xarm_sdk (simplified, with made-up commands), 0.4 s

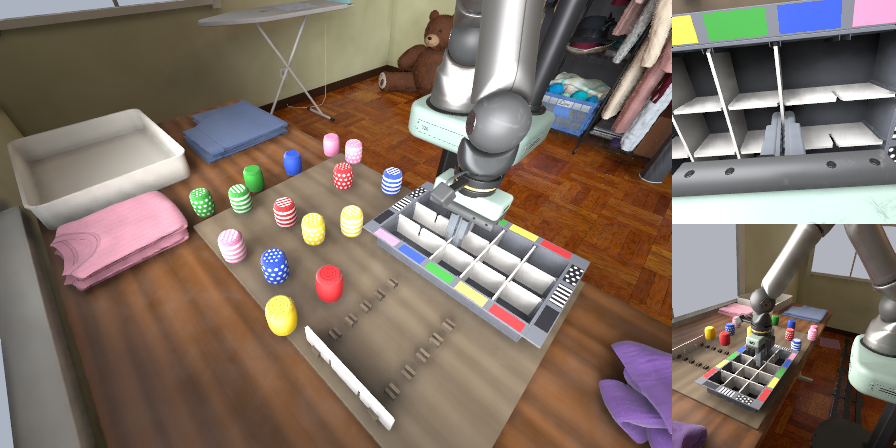R 442 253 47, 1 0 -100, 0 -100 0, 2. Camera 862 387 450, -49 -53 -69, -73 69 -1
arm.set_servo_cartesian([442.4, 252.6, 46.6, -179.9, -0.4, -0.2])
arm.set_gripper_position(18)

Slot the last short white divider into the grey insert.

arm.set_servo_cartesian([442.4, 252.4, 46.8, -180.0, -0.3, -0.2])
arm.set_gripper_position(172)
